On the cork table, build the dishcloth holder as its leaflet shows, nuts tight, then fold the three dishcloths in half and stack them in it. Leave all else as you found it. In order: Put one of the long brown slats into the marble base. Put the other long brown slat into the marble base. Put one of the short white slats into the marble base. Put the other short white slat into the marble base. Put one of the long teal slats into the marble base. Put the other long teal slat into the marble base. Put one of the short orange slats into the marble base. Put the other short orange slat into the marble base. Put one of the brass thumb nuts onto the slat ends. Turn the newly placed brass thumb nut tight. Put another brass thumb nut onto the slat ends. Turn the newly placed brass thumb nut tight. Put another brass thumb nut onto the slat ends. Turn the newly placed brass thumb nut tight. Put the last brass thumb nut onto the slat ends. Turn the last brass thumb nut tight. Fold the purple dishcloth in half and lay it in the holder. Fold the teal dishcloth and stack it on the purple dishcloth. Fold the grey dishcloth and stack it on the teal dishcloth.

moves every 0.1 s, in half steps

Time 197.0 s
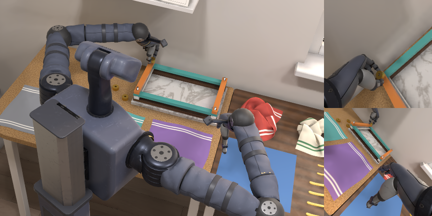C543 R577801535500600500497500600096t515488623i521606624m504606625r487607622l472604602e591766433 L515817662500600500455500411013t514473625i516434626m507456569r490458561l478459556e423772628

Lt501503500
Li499498500
Lt502501500
Lt501500500i499500500
Lt499500500m500500501r500500501
Lt499500500i499500500m500500502r500502503l500500501
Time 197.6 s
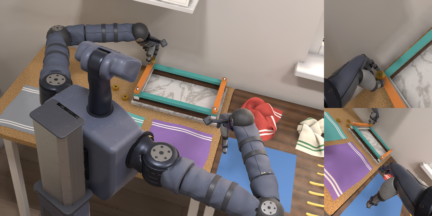C543 R577801535500600500497500600096t515488623i521606624m504606625r487607622l472604602e591766433 L515817662500600500455500411017t515476625i515431626m507456569r490458562l478459556e423772628

Lr500502504l500500502
Lt500494500i500507500m500501505l501502503
Lr500500502
Lt500494500i500507500
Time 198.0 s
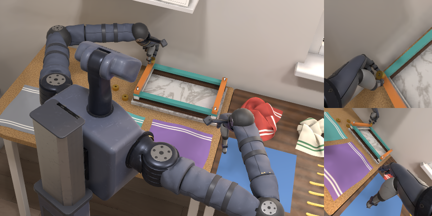C543 R577801535500600500497500600096t515488623i521606624m504606625r487607622l472604602e591766433 L515817662500600500455500411012t515473625i515435626m507457574r490460566l479461559e423772628

Lt501496499i501505499
Lt501491498i502510497m500500498r500500498l500499499
Lt501486496i502515495m500500497r500500497l501500497
Lt501484495i502516494
Lt501483495i502517495m500500497r500500497l501500497
Lm500500497r500500497
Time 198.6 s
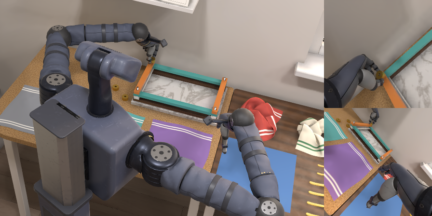C543 R577801535500600500497500600096t515488623i521606624m504606625r487607622l472604602e591766433 L515817662500600500455500411010t515472624i515436626m507457572r490460563l479461557e423772628

Lt501484496m500500497l500500498
Lm500500497r500500497l500500498
hold
Lm500500497r500500497l500499498
hold
Lm500500497r499499498l500499498
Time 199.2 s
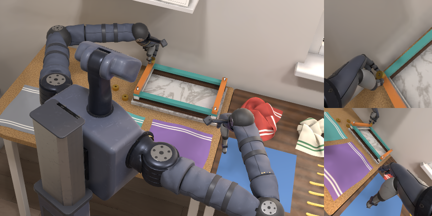C543 R577801535500600500497500600096t515488623i521606624m504606625r487607622l472604602e591766433 L515817662500600500455500411011t515472625i515436626m507456566r491460558l479460553e423772628

hold
Lm500499498l500499499
Lm500499498r500499499l500499499
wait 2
Lt501487497i502513497m500500501r500500501l500500501
Lt500501500i500499500m500500502r500501502
Lt500505500i500495500m500500503r500501503l500501502
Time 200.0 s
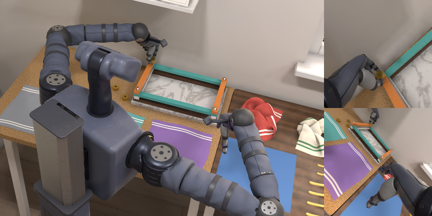C543 R577801535500600500497500600096t515488623i521606624m504606625r487607622l472604602e591766433 L515817662500600500455500411013t515473625i515435626m507456564r490459558l478459552e423772628

Lm500500503l501501502
Lm500500503r500500502l501501502
Lr500500502
Lm500500502r500500502l500500502
Lt500496499i500505499
